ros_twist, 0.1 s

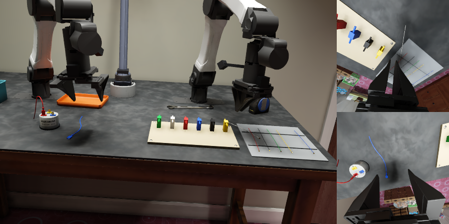R 360 -77 101, -2 6 -100, 13 99 6, 75. L 355 364 80, 3 0 -100, -32 95 -1, 12. Camera 1190 67 374, -93 10 -35, 8 100 6

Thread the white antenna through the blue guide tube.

right_twist: {linear: {x: -0.028, y: 0.199, z: -0.053}, angular: {x: 0.05, y: 0.06, z: -0.14}}
right_gripper: {position: 0.075}
left_twist: {linear: {x: -0.034, y: 0.062, z: -0.068}, angular: {x: 0.00, y: -0.03, z: 0.31}}
left_gripper: {position: 0.012}
